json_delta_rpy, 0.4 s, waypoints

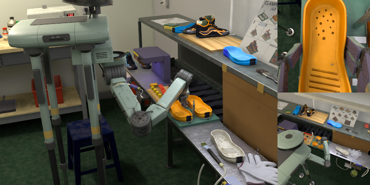R 559 15 45, -9 46 -88, 98 20 0, 81. Base. Camera 203 -1673 859, 8 92 -38, 99 -11 -5

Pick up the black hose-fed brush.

{"arm": {"position": {"x": 0.0, "y": 0.0, "z": 4.5}, "grip": 0.73}, "base": {"forward": 0.0, "left": -0.2, "turn_left": 0.0}}
